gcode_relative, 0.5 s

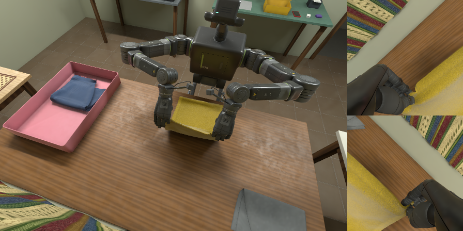R 554 -136 186, -5 0 -100, 99 14 -5, 0, tips 8 60 114, 21 51 125, 3 67 129, -12 81 122, -27 83 109. L 559 99 191, -5 -1 -100, -99 10 5, 0, tips 19 -38 125, 21 -53 126, 3 -50 127, -13 -47 121, -28 -49 109. Base. Camera 972 16 870, -55 -16 -82, -31 95 2

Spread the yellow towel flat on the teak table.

T1 G91 G1 X32.4 Y-0.1 Z-40.8 A0.1 B2.2 C0.0 S0.0
T2 G91 G1 X34.6 Y-0.4 Z-40.4 A0.0 B2.0 C-0.1 S0.0
